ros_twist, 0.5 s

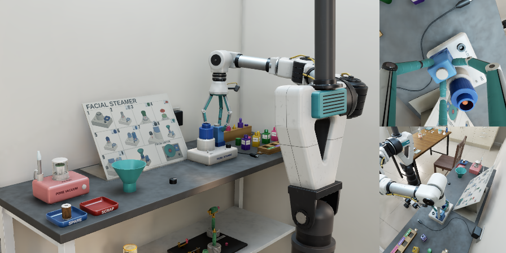R 680 -302 124, 0 2 -100, -55 83 1, 45, tips 0 -27 199, 24 14 199, -27 17 199. Camera -630 1039 533, 73 -65 -21, -67 -74 0

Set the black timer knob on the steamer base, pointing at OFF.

twist: {linear: {x: -0.002, y: 0.000, z: 0.042}, angular: {x: 0.00, y: 0.00, z: 0.00}}
gripper: {position: 0.065}
thumb: {thumb_x: 0.000, thumb_y: -0.021, thumb_z: 0.000}
index: {index_x: 0.018, index_y: 0.009, index_z: 0.000}
middle: {middle_x: -0.013, middle_y: 0.008, middle_z: 0.000}
